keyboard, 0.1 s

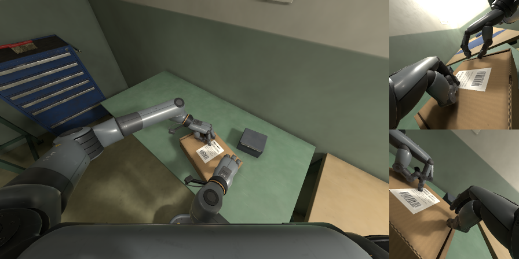R 134 531 222, 29 86 41, 54 -50 68, 23, tips 17 27 123, 25 66 125, 6 65 124, -14 66 121. L 70 547 345, 40 87 -27, -86 46 21, 0, tips 24 -44 81, 24 -51 125, 6 -44 75, -13 -40 67. Base. Head 0 52. Camera 640, 0 79 62, 100 0 0

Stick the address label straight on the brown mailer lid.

R> z9 L> a4 s3
